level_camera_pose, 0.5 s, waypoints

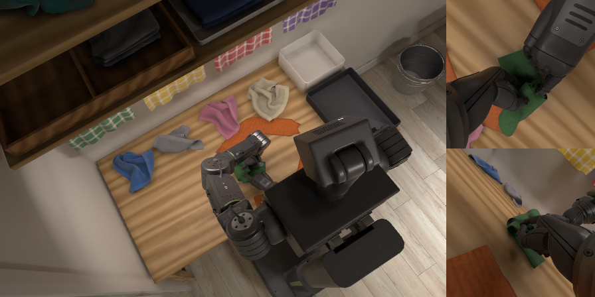R -7 1475 419, -27 93 27, -66 -38 65, 0, tips 27 65 79, 24 93 101, 4 34 53, -8 32 49, -18 31 46. L -49 1446 477, -71 62 -33, -57 -78 -26, 7, tips 14 -30 104, 17 -51 105, 3 -49 104, -10 -46 103, -23 -47 92. Base. Camera 2288, -9 93 36, 100 10 0
R498869355473593527434462565000t500500500i500500500m500500500r500500500l500500500 L488861369429562467443422474007t500500500i500500500m500500500r500500500l500500500 B500500500

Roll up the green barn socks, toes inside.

R498869355473593526434462565000i500499501r500499500 L488860369434569469438427471028t499511500i500491501m500491501r500487499l500486500
